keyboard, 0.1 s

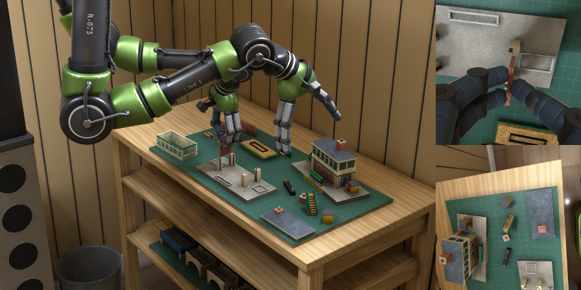R 186 597 1297, 30 95 -2, -81 25 -52, 126, tips 0 -75 146, 12 74 147, -12 74 147. L 10 759 1591, 4 100 -6, -59 8 80, 0, tips 0 10 145, 12 -7 146, -12 -7 146. Base. Camera 862, -1 44 90, 100 1 0

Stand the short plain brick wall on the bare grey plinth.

L> f2 x1
